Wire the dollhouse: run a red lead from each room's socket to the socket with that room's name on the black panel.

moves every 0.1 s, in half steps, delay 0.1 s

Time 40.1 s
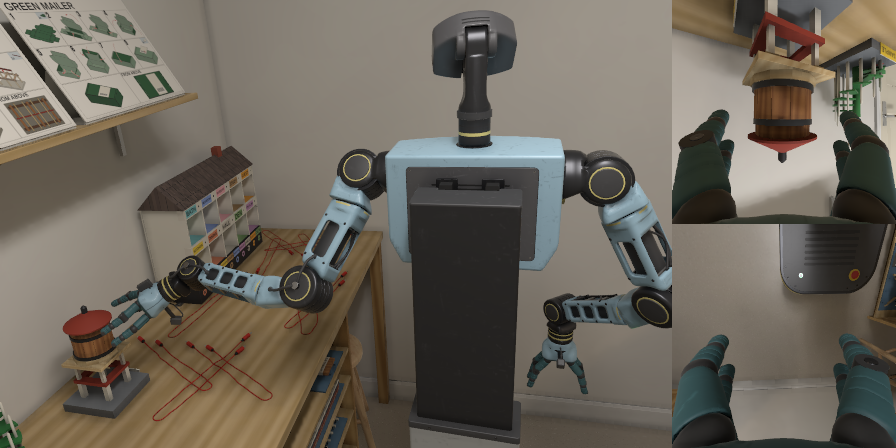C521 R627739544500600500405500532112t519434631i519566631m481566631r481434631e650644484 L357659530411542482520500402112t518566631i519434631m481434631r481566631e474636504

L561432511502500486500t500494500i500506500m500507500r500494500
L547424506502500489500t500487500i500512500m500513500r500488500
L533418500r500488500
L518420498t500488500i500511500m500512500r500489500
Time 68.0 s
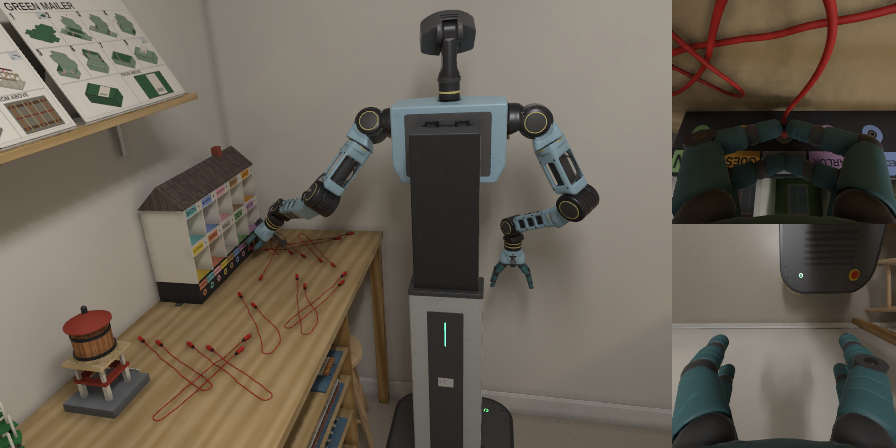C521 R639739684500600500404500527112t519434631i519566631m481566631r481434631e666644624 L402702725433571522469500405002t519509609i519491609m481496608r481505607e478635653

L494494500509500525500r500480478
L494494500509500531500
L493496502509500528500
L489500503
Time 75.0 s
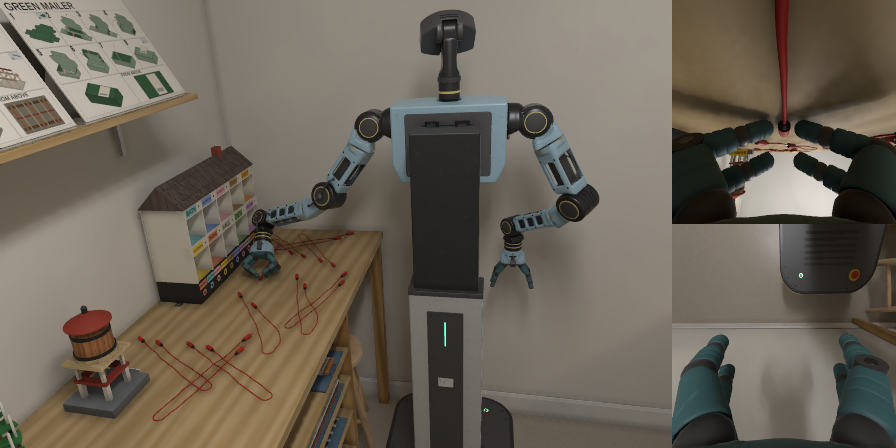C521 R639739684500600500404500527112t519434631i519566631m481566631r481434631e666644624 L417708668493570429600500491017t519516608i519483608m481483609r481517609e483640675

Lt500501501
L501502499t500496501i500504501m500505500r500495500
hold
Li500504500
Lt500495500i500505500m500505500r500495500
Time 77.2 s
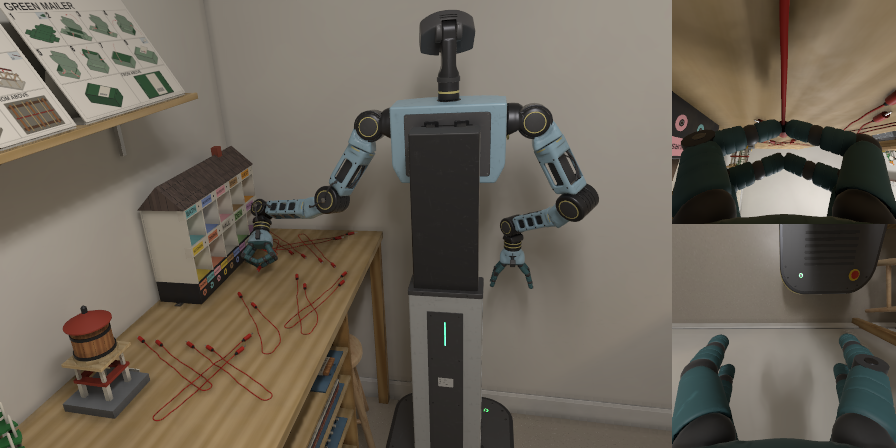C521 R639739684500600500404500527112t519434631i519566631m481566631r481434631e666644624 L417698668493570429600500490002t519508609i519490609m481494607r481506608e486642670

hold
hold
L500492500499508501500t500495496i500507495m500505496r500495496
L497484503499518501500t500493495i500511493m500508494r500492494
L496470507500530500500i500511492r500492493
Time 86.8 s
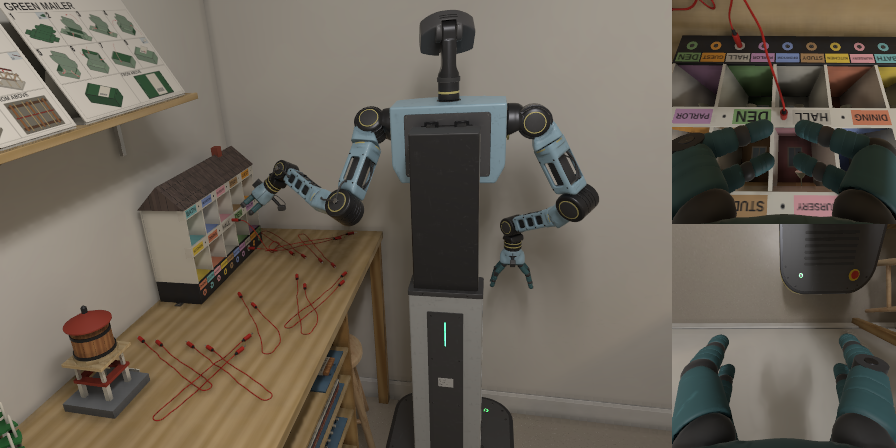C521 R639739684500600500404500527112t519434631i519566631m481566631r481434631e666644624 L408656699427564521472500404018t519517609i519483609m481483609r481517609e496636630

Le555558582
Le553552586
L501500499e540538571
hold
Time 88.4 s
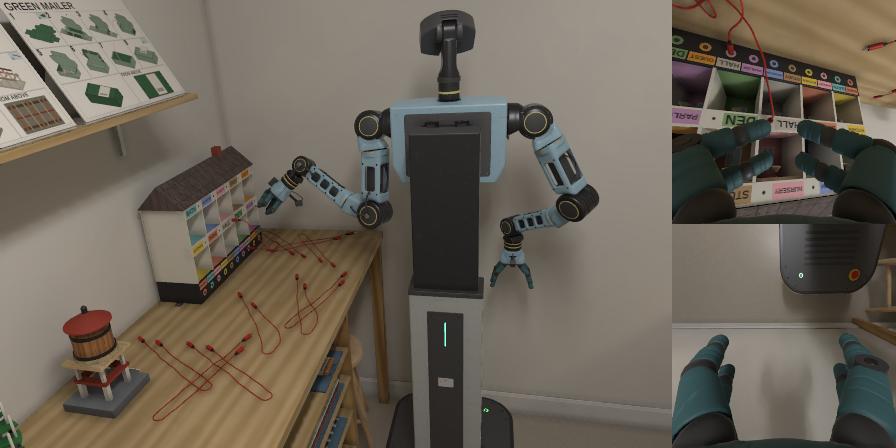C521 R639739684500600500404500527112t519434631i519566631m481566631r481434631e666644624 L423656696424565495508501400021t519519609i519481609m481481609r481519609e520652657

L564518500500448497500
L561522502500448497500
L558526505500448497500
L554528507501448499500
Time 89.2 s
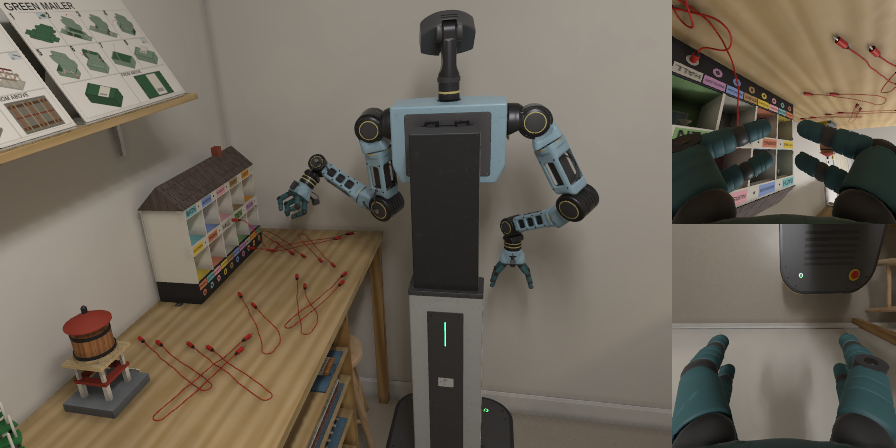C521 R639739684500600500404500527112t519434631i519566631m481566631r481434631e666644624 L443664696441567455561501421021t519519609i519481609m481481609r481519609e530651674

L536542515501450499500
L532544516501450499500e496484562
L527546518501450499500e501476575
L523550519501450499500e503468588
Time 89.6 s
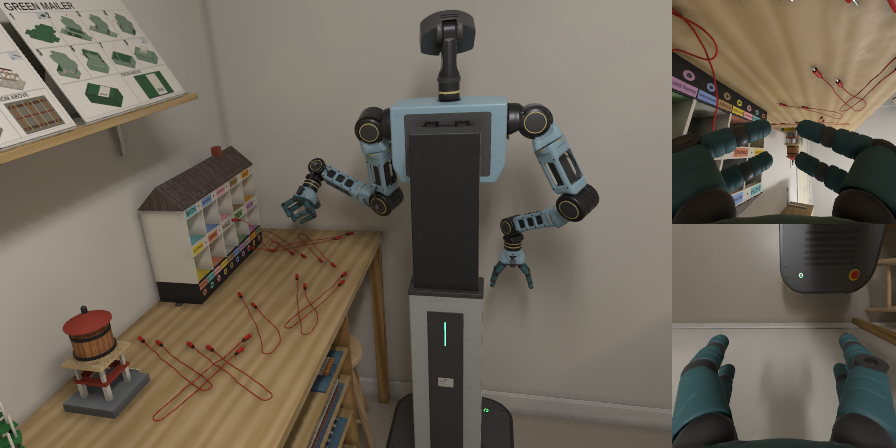C521 R639739684500600500404500527112t519434631i519566631m481566631r481434631e666644624 L449671699457567440581501442021t519519609i519481609m481481609r481519609e531649684

L518552519503450497500e498462592
L512556522504450498500e484460587
L506558522504452498500e468460580
L499560524503452500500e451460572
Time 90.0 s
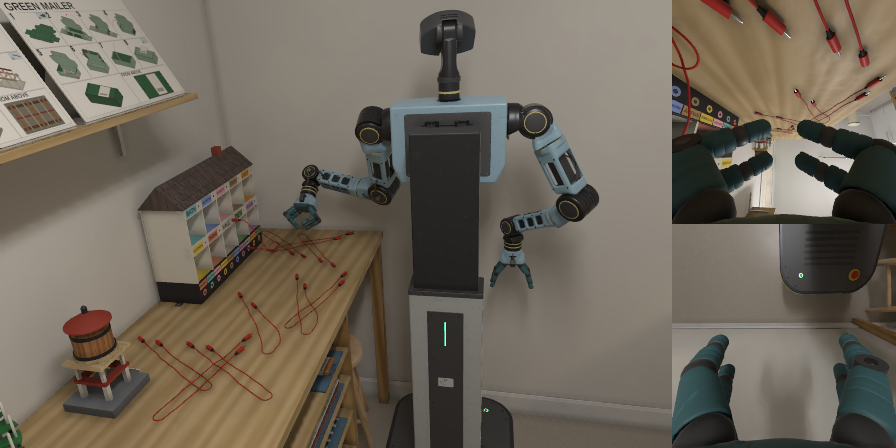C521 R639739684500600500404500527112t519434631i519566631m481566631r481434631e666644624 L453679702476568431595500468021t519519609i519481609m481481609r481519609e530644698

L495560523503452500500
L489556523503456500500
L488550519503462500500
L486540515503470500500
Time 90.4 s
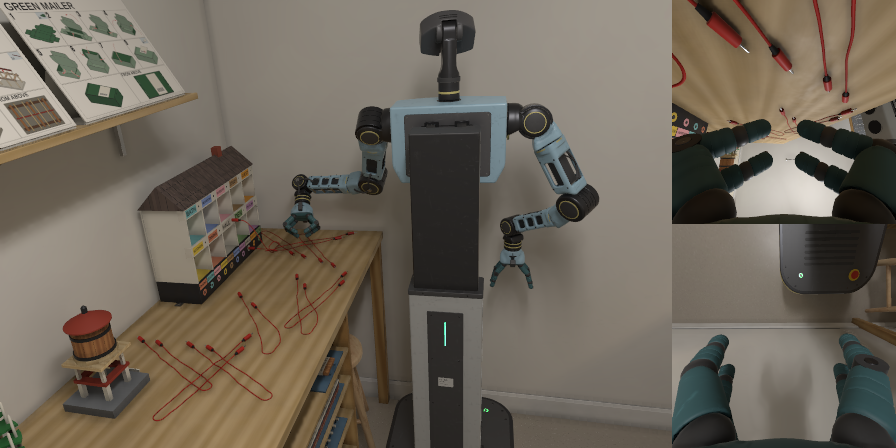C521 R639739684500600500404500527112t519434631i519566631m481566631r481434631e666644624 L453690706496568427600501495021t519519609i519481609m481481609r481519609e520638708

L489528509503478500500
L495516506
hold
L500500500503498500500
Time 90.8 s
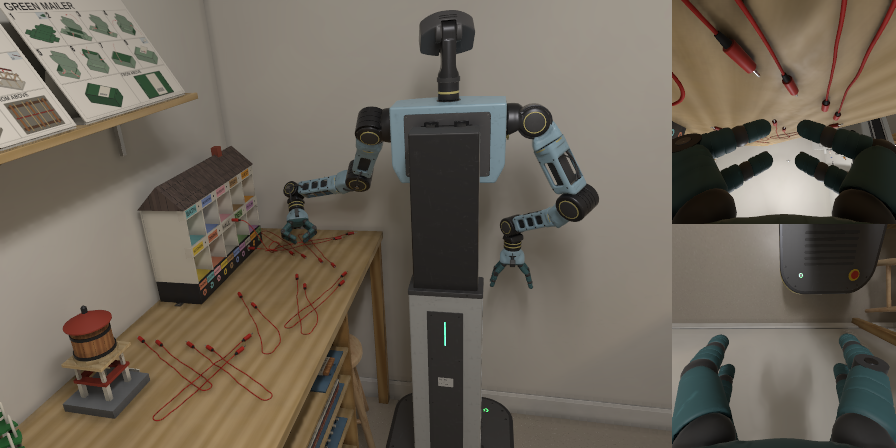C521 R639739684500600500404500527112t519434631i519566631m481566631r481434631e666644624 L451695708507569428599500510021t519519609i519481609m481481609r481519609e510635710

hold
L500498497
hold
L503514497
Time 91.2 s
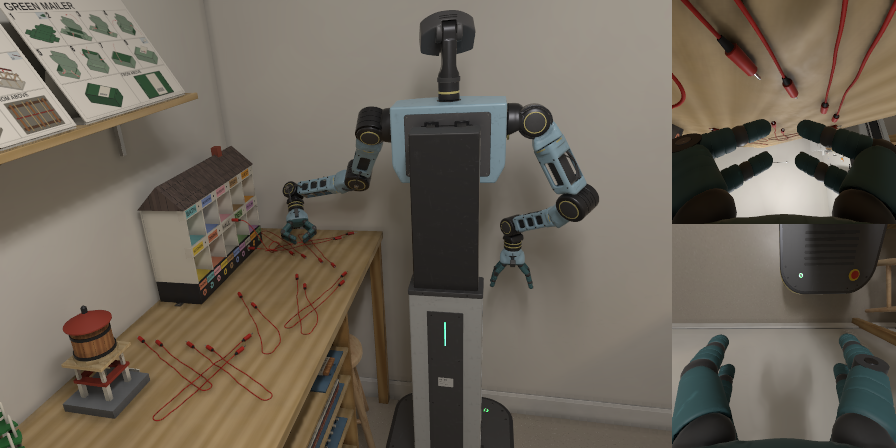C521 R639739684500600500404500527112t519434631i519566631m481566631r481434631e666644624 L451696708508569428599500511021t519519609i519481609m481481609r481519609e509635710

L504540496
L505560494501502501500
L504562493
L503550494
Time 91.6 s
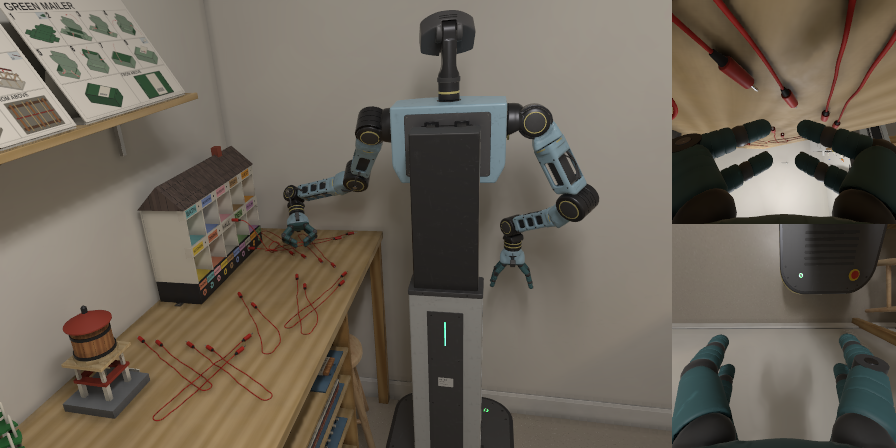C521 R639739684500600500404500527112t519434631i519566631m481566631r481434631e666644624 L451701708508569428599500511021t519519609i519481609m481481609r481519609e508635709

L503534497
L501520499
L501510499501500499500
hold
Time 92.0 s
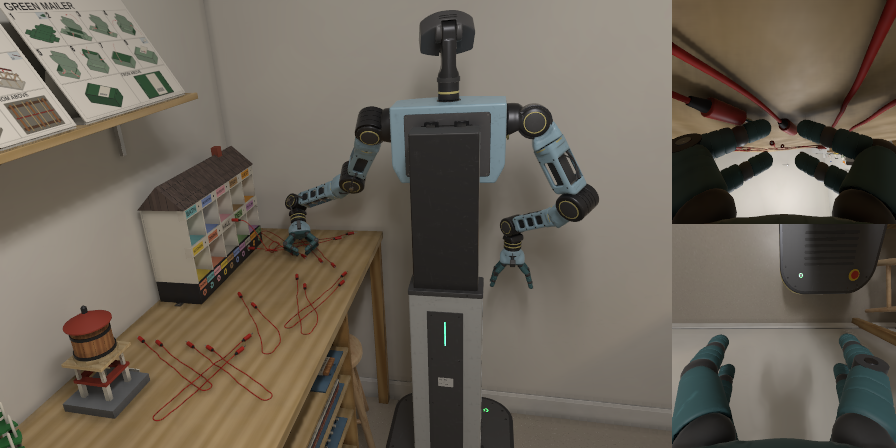C521 R639739684500600500404500527112t519434631i519566631m481566631r481434631e666644624 L452708708507569428599501510021t519519609i519481609m481481609r481519609e504636708

hold
Lt500495501i500505501m500505500r500495500
hold
Lt500495500i500505500m500505499r500495500
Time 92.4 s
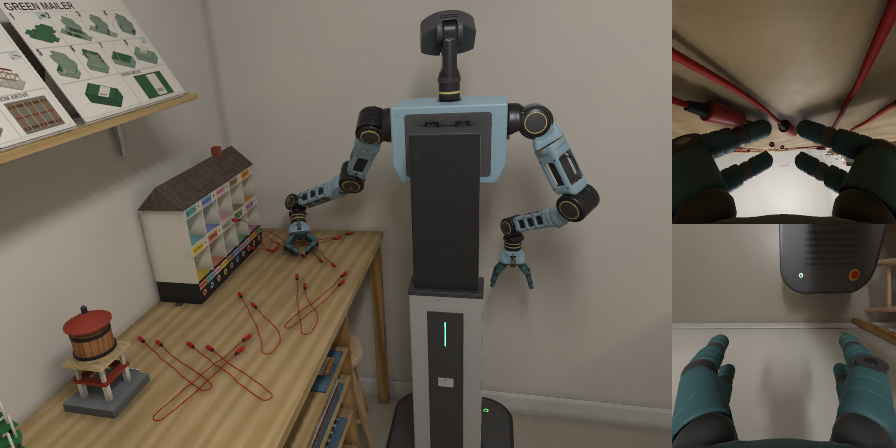C521 R639739684500600500404500527112t519434631i519566631m481566631r481434631e666644624 L452708708507570429599500510020t519518609i519482609m481482609r481518609e504636708

Lt500495500i500505500m500505500r500495500
Lt500495500i500505500m500505500r500495500
L500502497t500495500i500505500m500505500r500495500
Li500502501m500505500r500495500
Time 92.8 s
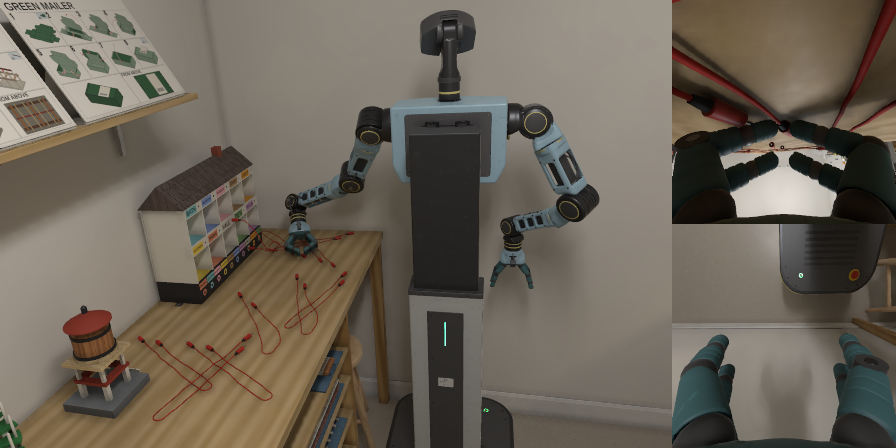C521 R639739684500600500404500527112t519434631i519566631m481566631r481434631e666644624 L452708708507570429599500510008t519512609i519488609m481488609r481512609e504636708

Lt500502501i500499501m500505500r500495500
Lm500505500r500495500
Lt500499499i500502499m500502498r500499498
Lt500495498i500506497m500504496r500496496
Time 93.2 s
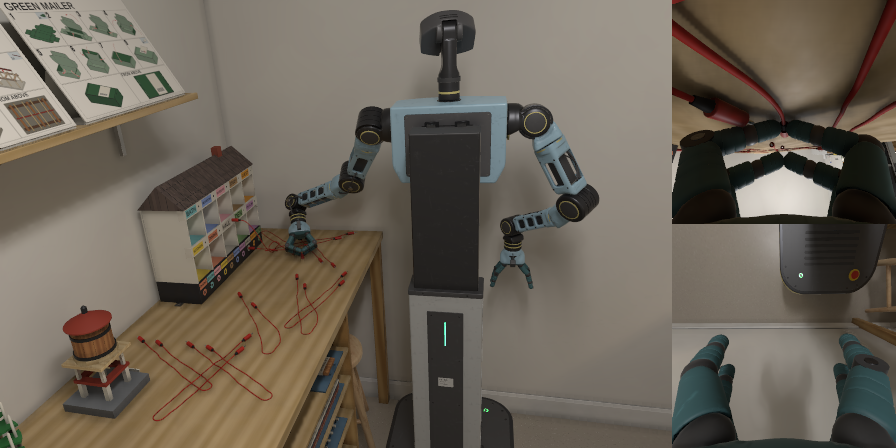C521 R639739684500600500404500527112t519434631i519566631m481566631r481434631e666644624 L452708708507570429599500510004t518510609i519490609m481493610r481507609e504636708

Lt500493496i500509494m500507493r500493493
L500496497i500509494
L500490497r500493495
L500478497
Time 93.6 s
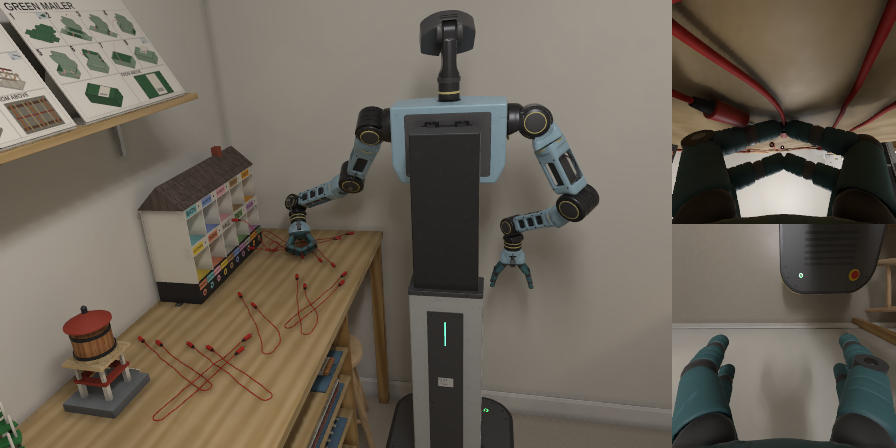C521 R639739684500600500404500527112t519434631i519566631m481566631r481434631e666644624 L452708708507570429599500510002t519509608i519490608m481494607r481506607e504636708

L501462499t500496497i500506496m500504497r500496497
L503452497t500497499i500504498m500502499r500499499
L503450497
L503458497t500497498i500505497m500503498r500497498
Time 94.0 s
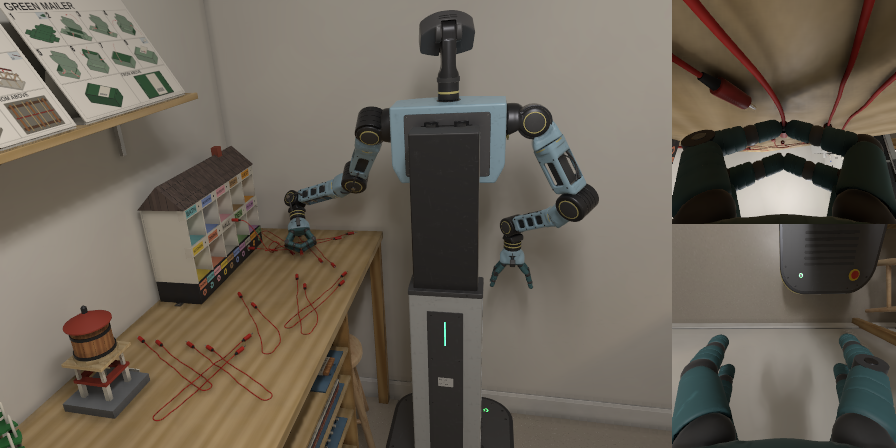C521 R639739684500600500404500527112t519434631i519566631m481566631r481434631e666644624 L452703708507570429599500510002t519509608i519490608m481494607r481506607e507636708

L501474499t500496497i500506496m500504497r500496497
Lt500497498m500503498r500497498
L500496497i500504497m500502498r500498499
Lm500502499
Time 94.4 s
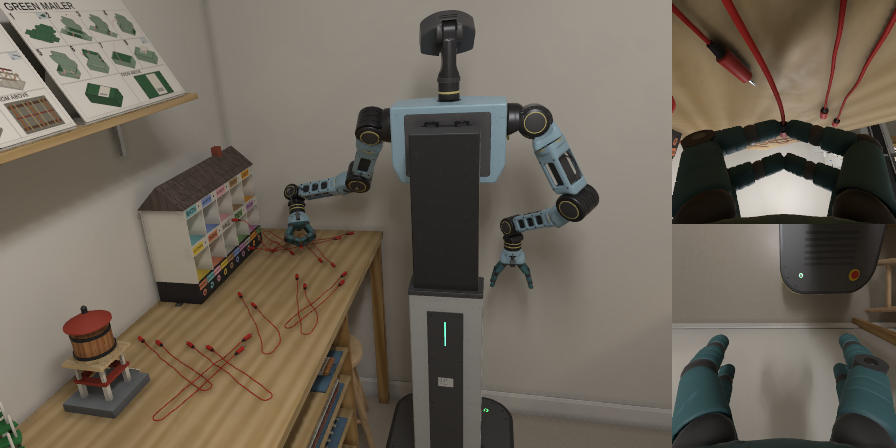C521 R639739684500600500404500527112t519434631i519566631m481566631r481434631e666644624 L452698708507570429599500510002t519509609i519490609m481494608r481506607e510636709

hold
Li500506497m500503498r500497498
L497496500500508500500t500495496i500509494m500506495r500493495
L493492504500518500500t500494495i500510492m500508494r500492494
L489486509500532500500t500493495i500511492m500508494r500492494e528504499
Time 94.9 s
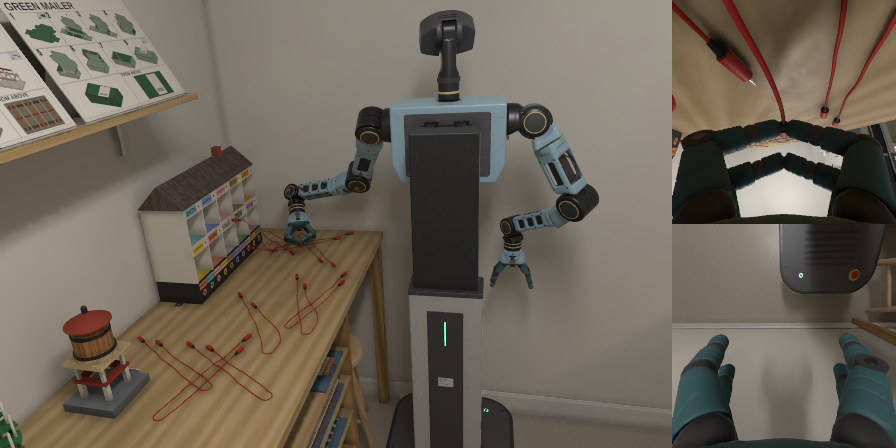C521 R639739684500600500404500527112t519434631i519566631m481566631r481434631e666644624 L452698708507570429600500509002t519509609i519490609m481494608r481506607e510636709

L485482513500542500500e538506497
L482480516500548500500
L479480519499550501500
L479480522499550501500
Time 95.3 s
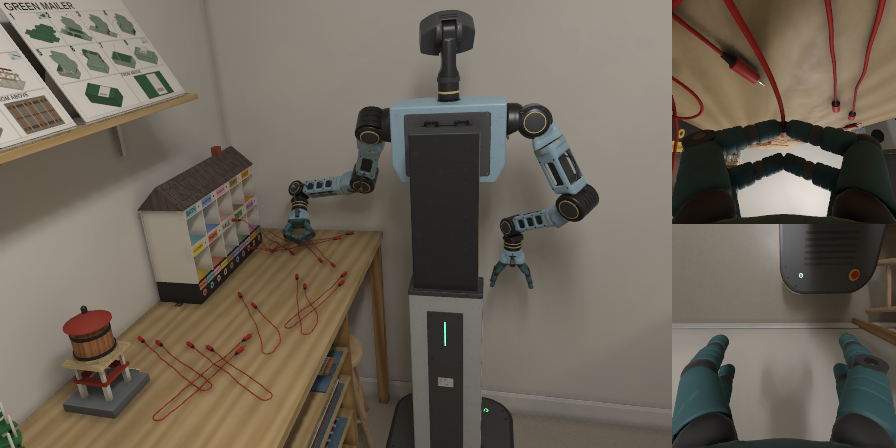C521 R639739684500600500404500527112t519434631i519566631m481566631r481434631e666644624 L449696710492570429599500489002t519508609i519490609m481495607r481505607e515637709

L478478523501550501500
L478478526500550500500
L477478528500550500500
L477480530499550501500
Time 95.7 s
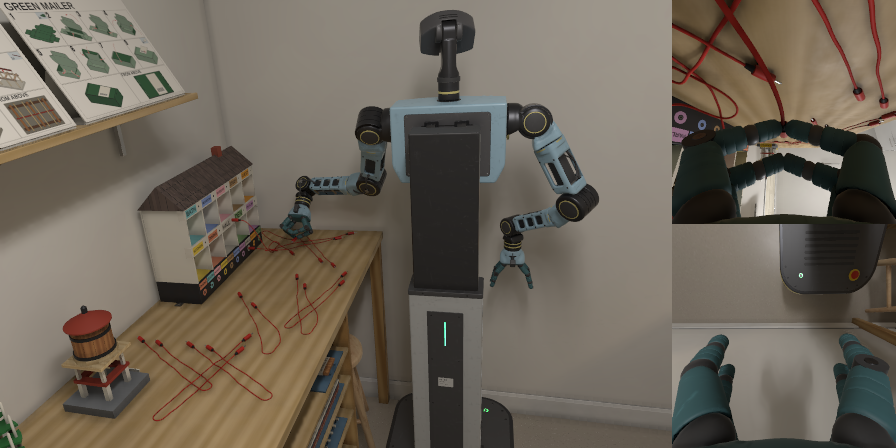C521 R639739684500600500404500527112t519434631i519566631m481566631r481434631e666644624 L445692714472570434592500461002t519508609i519490609m481495607r481505607e521639706

L475480532500550500500
L474482533500550500500
L474482533501550501500
L474484533501550501500
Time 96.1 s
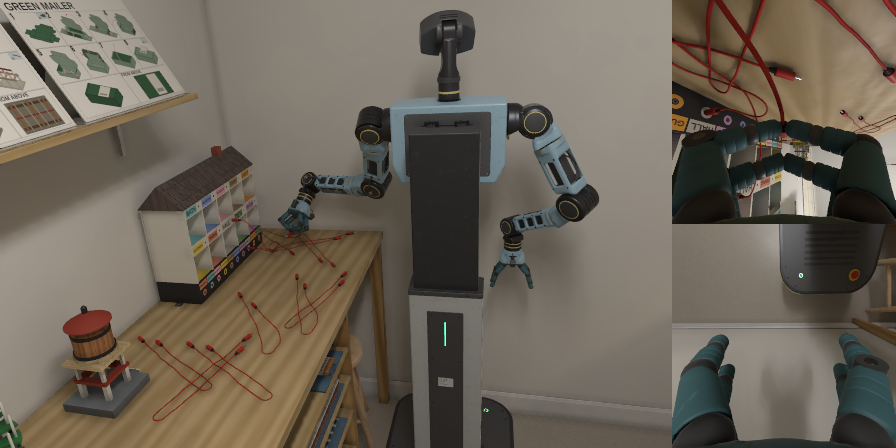C521 R639739684500600500404500527112t519434631i519566631m481566631r481434631e666644624 L440689720454570445577500436002t519508609i519490609m481495607r481505607e525641704

L474484533501550501500i500512490m500509493r500491493
L474486536500550500500i500511492m500508494r500492494
L474488536499550501500
L474490536499550501500
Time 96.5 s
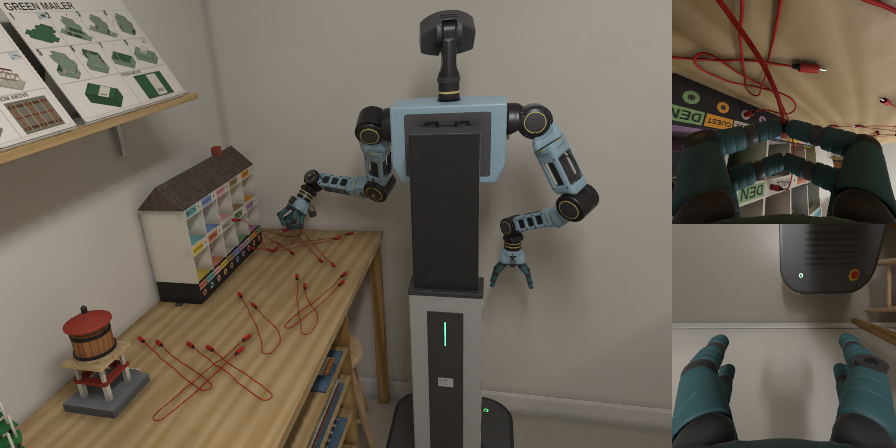C521 R639739684500600500404500527112t519434631i519566631m481566631r481434631e666644624 L435687726441570460556500417002t519508609i519490609m481495607r481505607e527643700

L474492536501550501500
L474494536501550501500
L474496533501550501500t500492494i500513490m500510493r500490493e498510479
L474498533500552500500t500490492i500515487m500512490r500489490
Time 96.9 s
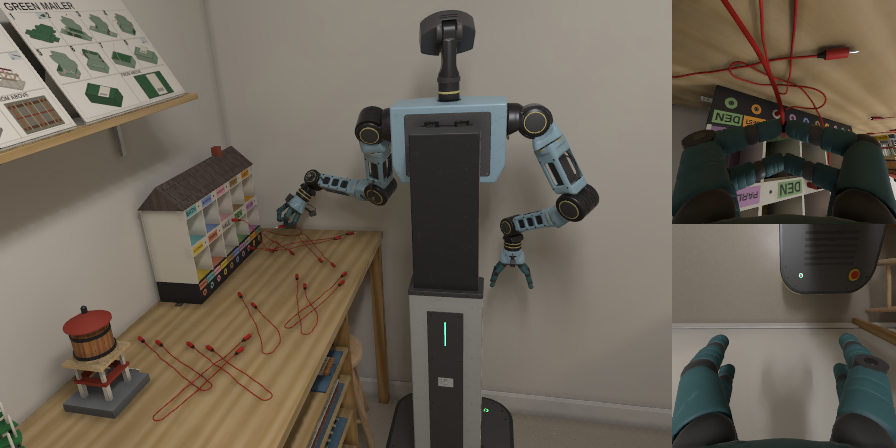C521 R639739684500600500404500527112t519434631i519566631m481566631r481434631e666644624 L431685733431569478530500405002t519508609i519490609m481495607r481505607e527645696

L475500532500552500500t500489491i500517485m500513488r500487488
L475504532500550500500t500488490i500518483m500515486r500485486
L475506529501550501500t500487488i500520480m500516484r500484484
L477508525501546501500m500517483
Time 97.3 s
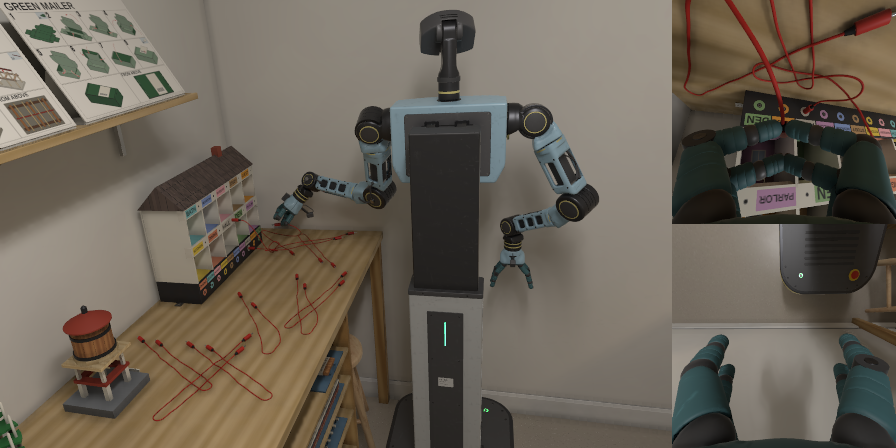C521 R639739684500600500404500527112t519434631i519566631m481566631r481434631e666644624 L427685739428569499502500400002t519508609i519490609m481495607r481505607e526647692

L479510522501540501500
L485508516500530500500t500486488r500484484
L490508510501522499500
Lt500487489i500519481m500515485r500485485
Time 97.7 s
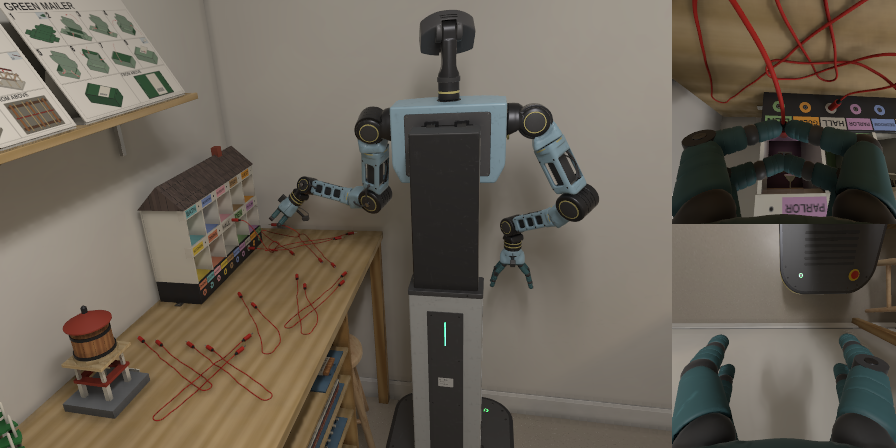C521 R639739684500600500404500527112t519434631i519566631m481566631r481434631e666644624 L423687744429569516478500402002t519508609i519491609m481495607r481505607e521649687

Lt500490492i500516486m500512490r500488490
L500500497500502500500t500492494i500512490m500508493r500492493
L500498497t500493496i500511492m500507495r500493495
Lt500493495m500507494
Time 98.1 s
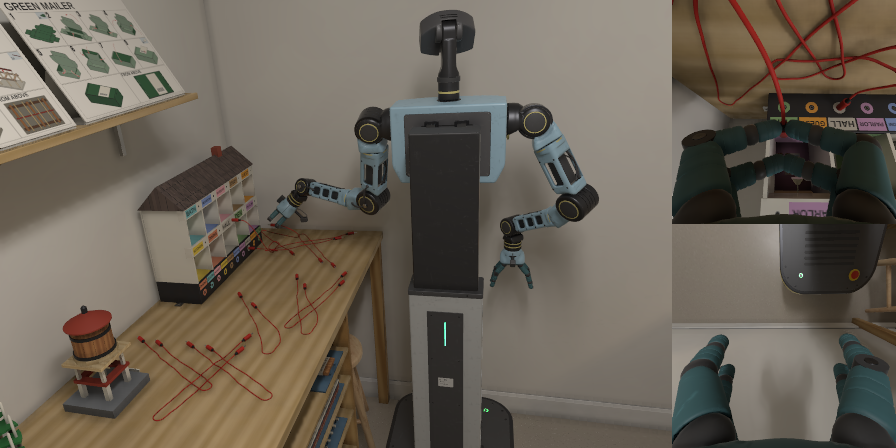C521 R639739684500600500404500527112t519434631i519566631m481566631r481434631e666644624 L422688745431569520473500404002t519508609i519490609m481495607r481505607e520649686

hold
L496512499
L489534500500502497500
L479554505
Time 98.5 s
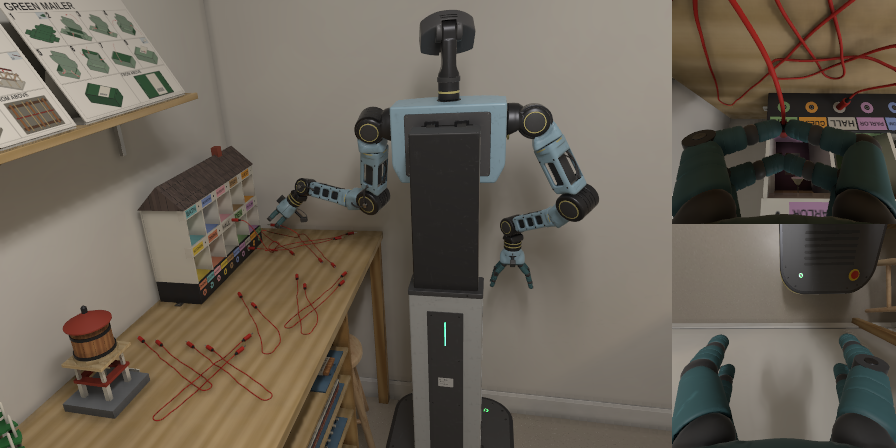C521 R639739684500600500404500527112t519434631i519566631m481566631r481434631e666644624 L422688745431569520473500404002t519508609i519490609m481495608r481505607e520649686

L469562507500502494500
L465556508500502494500t500492494i500513489m500510492r500490492
L463544507500502494500t500491492i500515487m500512490r500489490
L469530507t500489491i500517485m500513488r500487488
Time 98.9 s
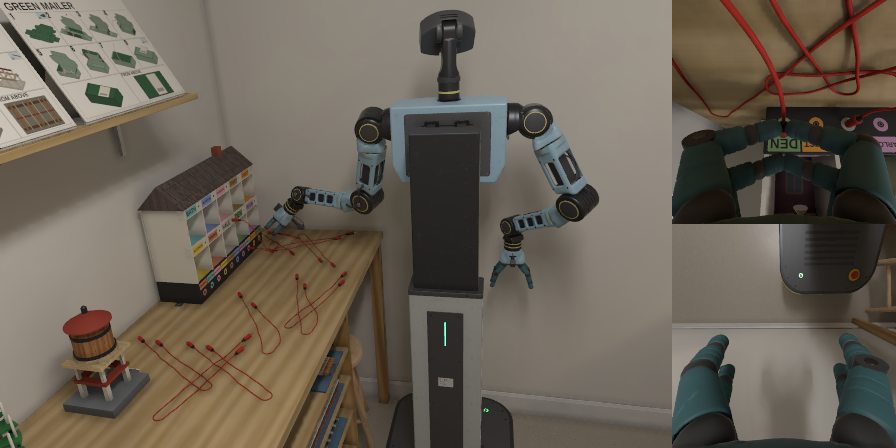C521 R639739684500600500404500527112t519434631i519566631m481566631r481434631e666644624 L418698746433571520472500404002t519508609i519490609m481495608r481505607e514649687

L476518505t500488490i500518483m500515486r500485487
L484508502t500487488i500520480m500516483r500484484
L492504500499500499500i500519481m500516485r500485485
Lt500490492i500516486m500512489r500488490
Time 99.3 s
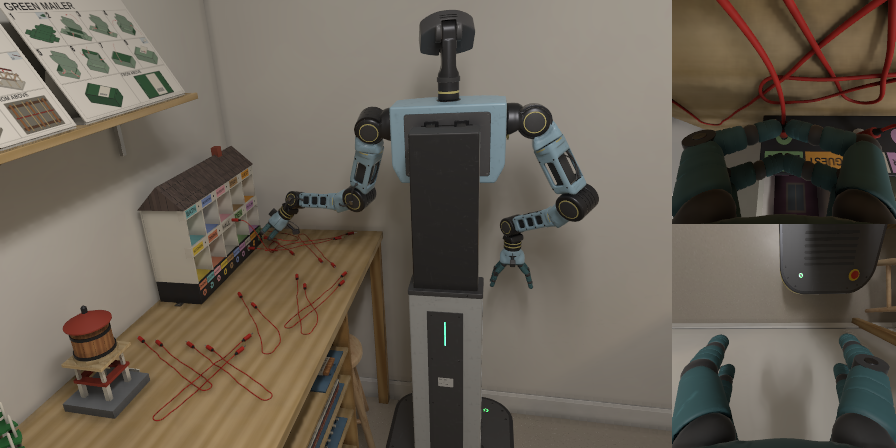C521 R639739684500600500404500527112t519434631i519566631m481566631r481434631e666644624 L413702747434572520471500404002t519508609i519490609m481495607r481505607e508647689

Lt500492494i500513490m500509493r500492494
Lt500493495i500511491m500507494r500493495
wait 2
L500498497
L499498499
L493496502
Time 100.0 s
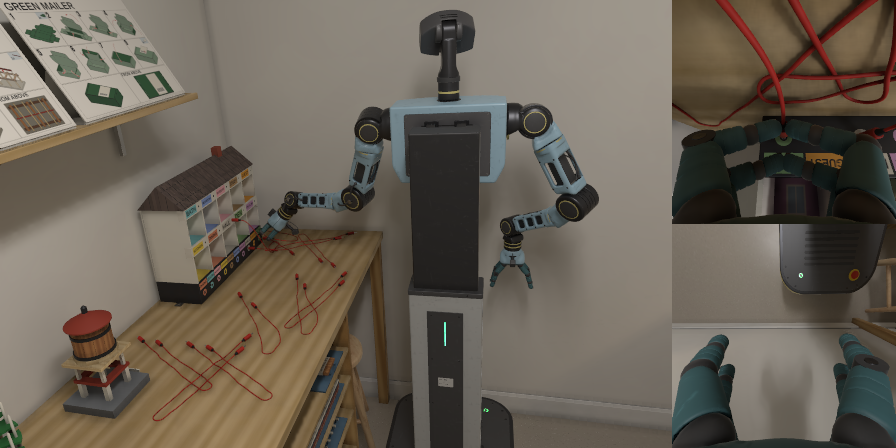C521 R639739684500600500404500527112t519434631i519566631m481566631r481434631e666644624 L413702748434573520471500404002t519508609i519490609m481495608r481505607e507647690

L489496503
L486496503
L484498502
L486500500
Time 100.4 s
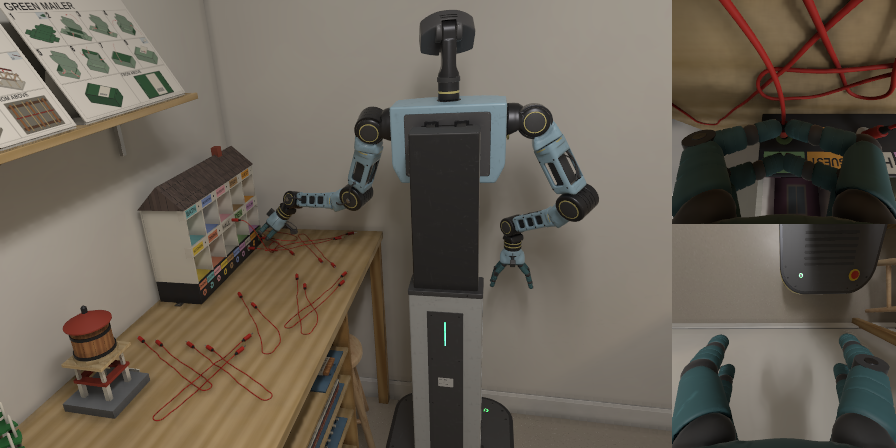C521 R639739684500600500404500527112t519434631i519566631m481566631r481434631e666644624 L411702748434573520471500404002t519508609i519490609m481495608r481505607e506646691

L484500502i500512490m500509493r500492493
Lt500491493i500514488m500511491r500490491
Lt500490492i500516486m500513489r500488489
Lt500489491i500518484m500514487r500486488
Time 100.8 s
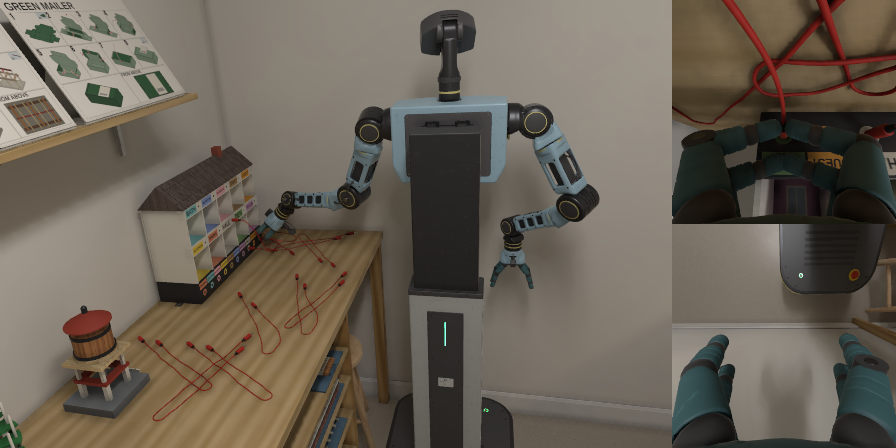C521 R640739684500600500404500527112t519434631i519566631m481566631r481434631e666644624 L409702748434573520471500404002t519508609i519490609m481495608r481505607e504645691

Lt500488489i500519481m500516484r500485485
Lt500486488i500521479m500517483r500483484
hold
L493498499503500506500t500485485i500522475m500519479r500482480
L493496499506500517500i500523474r500481479
L493494499509500528500
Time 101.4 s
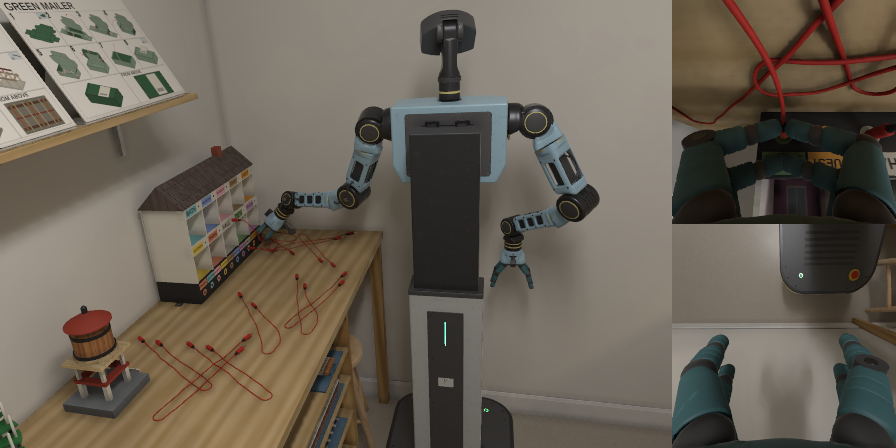C521 R640739684500600500404500527112t519434631i519566631m481566631r481434631e666644624 L409702749434572520471500404002t519508609i519490609m481495607r481504607e504645691

L493492499511500535500e531510493
L492494500509500531500
L487496502
L483500503505502510500
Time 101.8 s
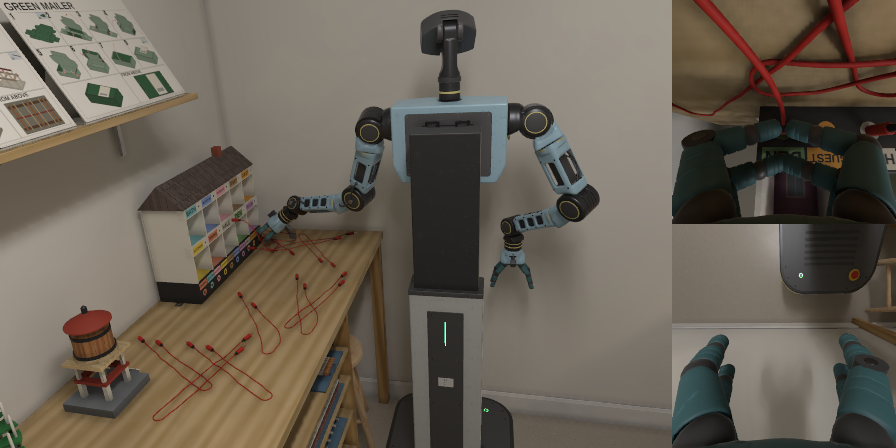C521 R640739684500600500404500527112t519434631i519566631m481566631r481434631e666644624 L409701749423560523471500404002t519508608i519490609m481495607r481504607e508647690

L479500502
L476502502
L479502502
L479500502
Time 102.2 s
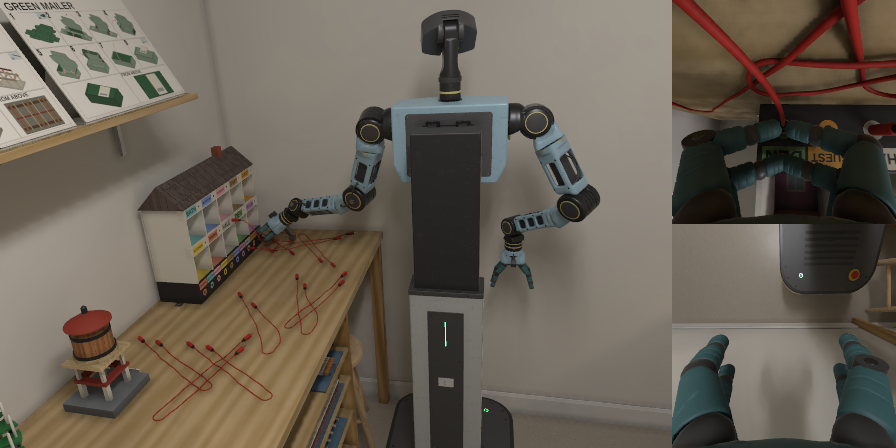C521 R640739684500600500404500527112t519434631i519566631m481566631r481434631e666644624 L408701749421556525470501404002t519508608i519490609m481495607r481504607e508647690

L479498502
hold
hold
hold
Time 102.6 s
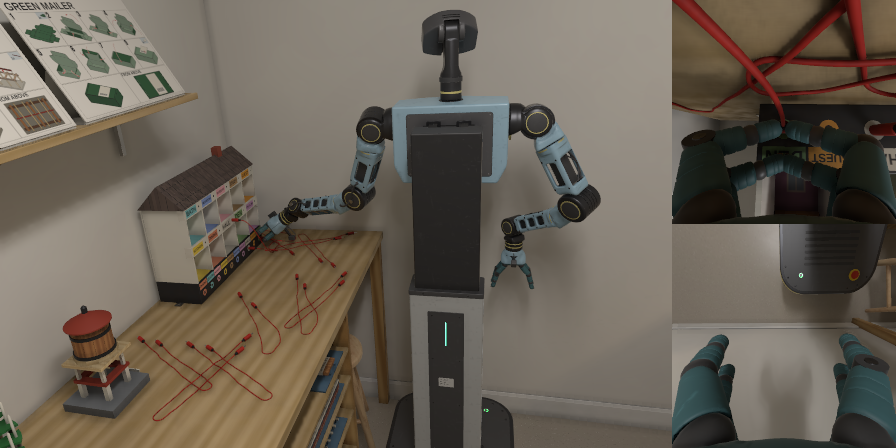C521 R640739684500600500404500527112t519434631i519566631m481566631r481434631e666644624 L408701749421557525470501405002t519509607i519491608m481495607r481504607e507646690

L491496497
L503494497t500484486i500523476r500481480
L504496496t500489491i500517484m500513486r500487487
L504496496t500499497i500505494m500500496r500500497
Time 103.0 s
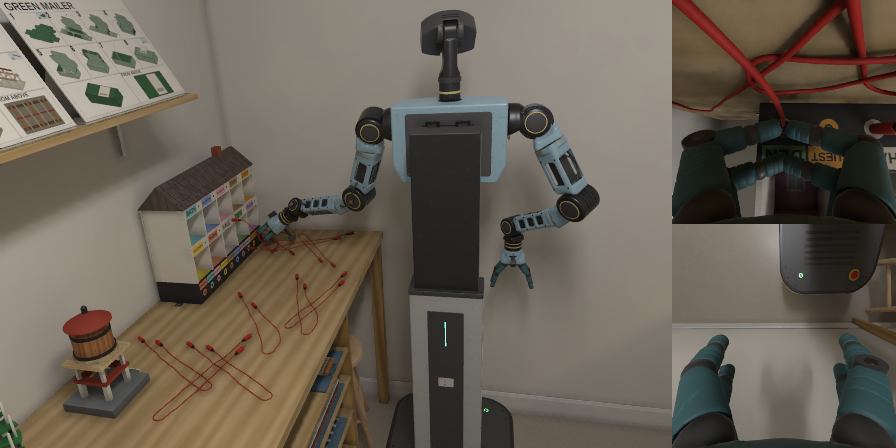C521 R639739684500600500404500527112t519434631i519566631m481566631r481434631e666644624 L408701749421556525470501404002t519509608i519491609m481495607r481504607e508647690

Lt500507501i500494500m500489502r500511502
Lt500509501i500492500m500488502r500512502
Lt500510503i500491502
Lt500504501i500494501
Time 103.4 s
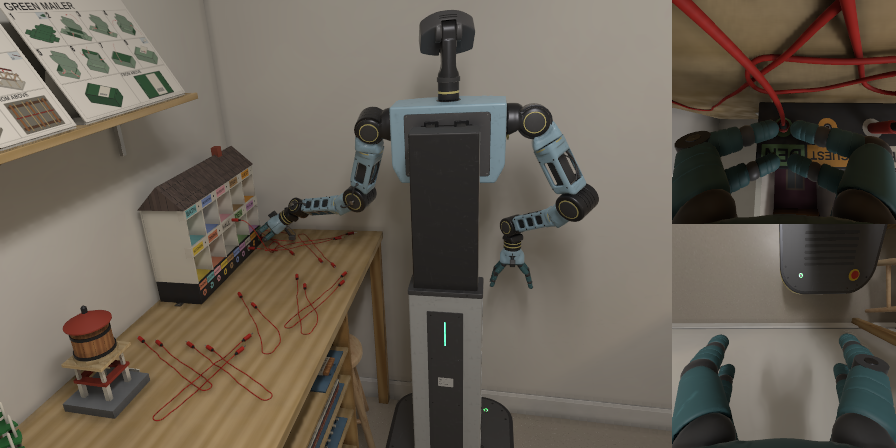C521 R639739684500600500404500527112t519434631i519566631m481566631r481434631e666644624 L408701749421556525471501404013t519515608i519486608m481487608r481513608e509647689

Li500498501r500503501
L501498499
L513492495499498499500
L524486492497498494500
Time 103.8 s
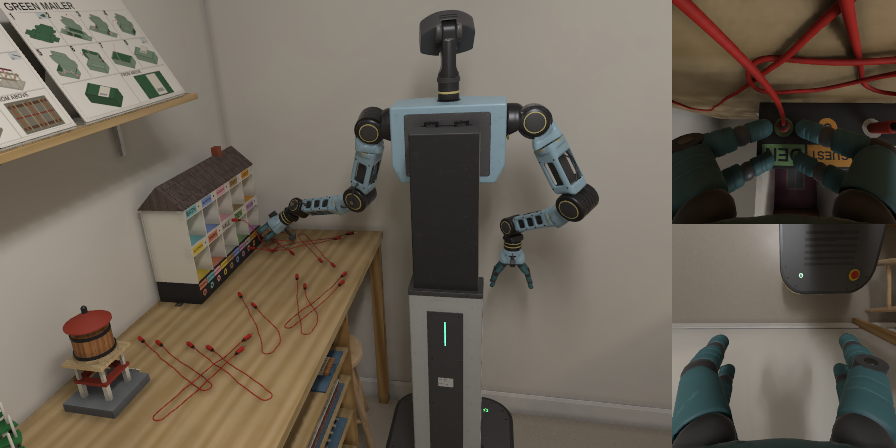C521 R639739684500600500404500527112t519434631i519566631m481566631r481434631e666644624 L408701749421556525470501404019t519517609i519482609m481483609r481517609e509647689

L539478488497498492500
L549470483497498489500
L557466480498498487500
L557468480497498486500
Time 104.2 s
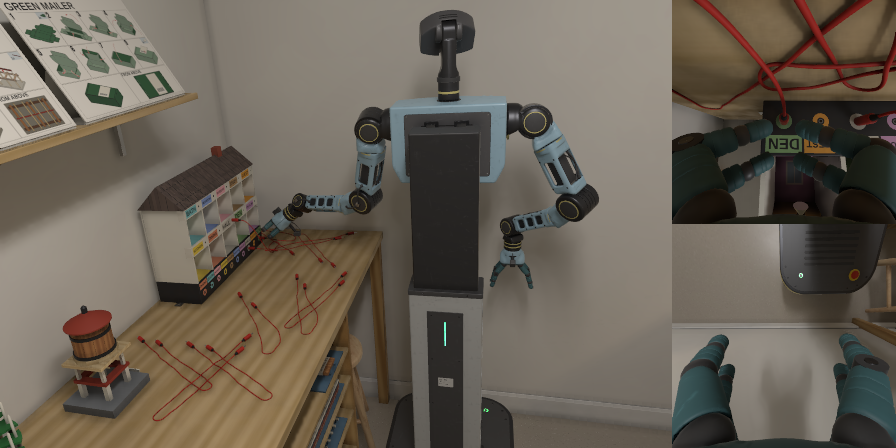C521 R639739684500600500404500527112t519434631i519566631m481566631r481434631e666644624 L415697747423560523472500404019t519517609i519482609m481483609r481517609e514649687

L542476485
hold
hold
hold
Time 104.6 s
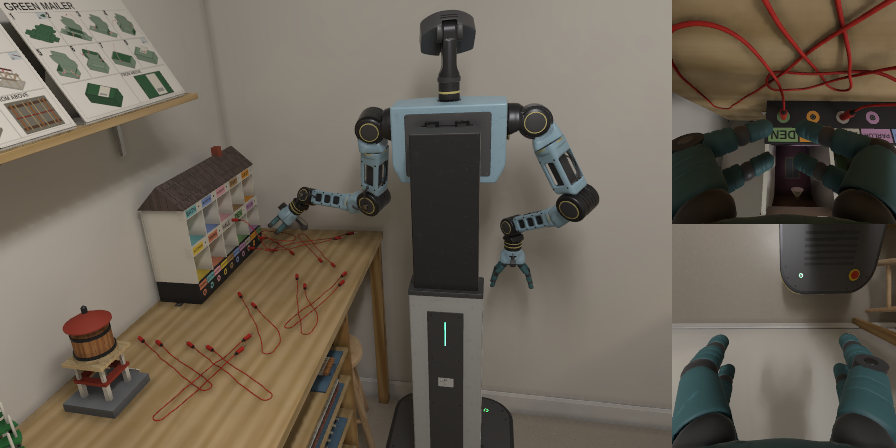C521 R639739684500600500404500527112t519434631i519566631m481566631r481434631e666644624 L421694745427564522472500404019t519517609i519482609m481483609r481517609e520650684

hold
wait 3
L499498499
hold
hold
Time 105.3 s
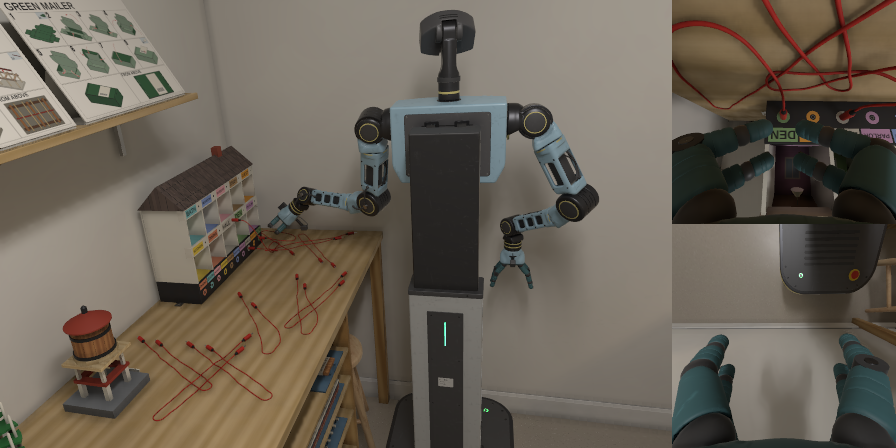C521 R639739684500600500404500527112t519434631i519566631m481566631r481434631e666644624 L421694745427564521472500404019t519517609i519482609m481483609r481517609e520650684

hold
hold
R500504497 L500498497
R500512497e500512500 Le504510504
R501522499e500524500 Le507522504
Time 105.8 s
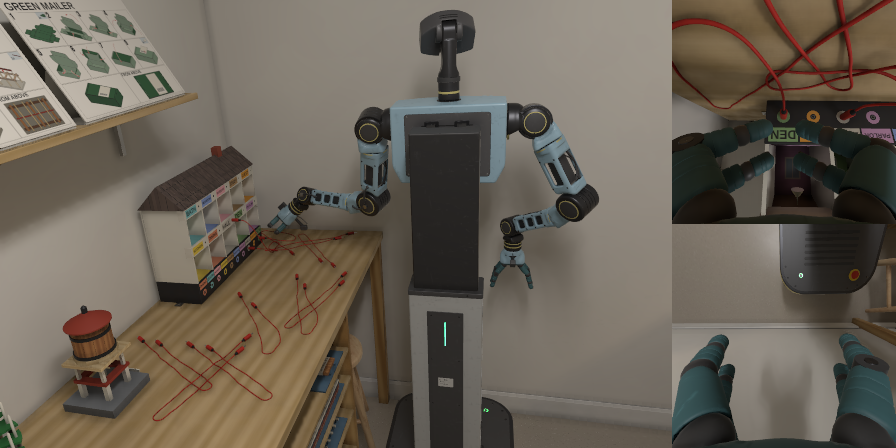C521 R639739684500600500404500527112t519434631i519566631m481566631r481434631e666644624 L421694745427564521472500404019t519517609i519482609m481483609r481517609e520650684

R500532500e501534499 L500498497e507534504
R500538500e501542499 Le506542503
R499544499e500546500 Le504546501
R500546497e500548500 Le503548503
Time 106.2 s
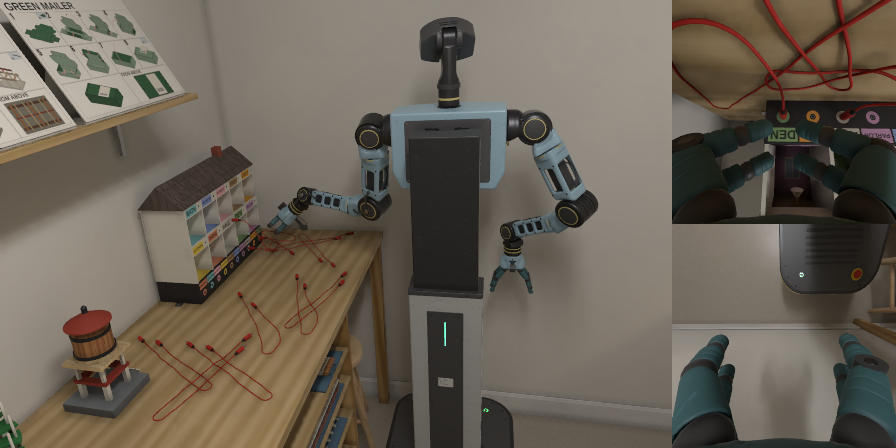C521 R639745684500600500404500527112t519434631i519566631m481566631r481434631e666649624 L421694745427565521472500404019t519517609i519482609m481483609r481517609e521654685

R500548497e500548500 Le502548504
R501544499e500546500 Le502544504
R501540499e500540500 Le502540504
R500530500e500532500 L501500499e502532504
